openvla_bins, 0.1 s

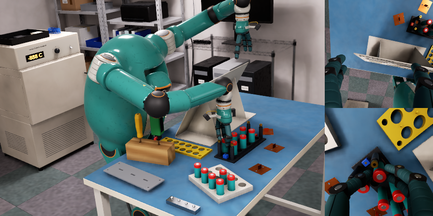R 251 132 1650, 8 92 37, -23 -35 91, 25, tips 0 -22 145, 12 20 146, -12 21 147. L 372 -261 1901, 8 93 35, -50 34 -79, 126, tips 0 75 145, 12 -74 147, -12 -74 147. Base. Camera 793, -8 -93 -35

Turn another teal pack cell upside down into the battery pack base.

128 124 126 128 128 128 54 128 128 128 128 128 128 128 128 128 128 128 128 128 128 128 255 128 128 128 128 128 128 128 128 128 128 128 128
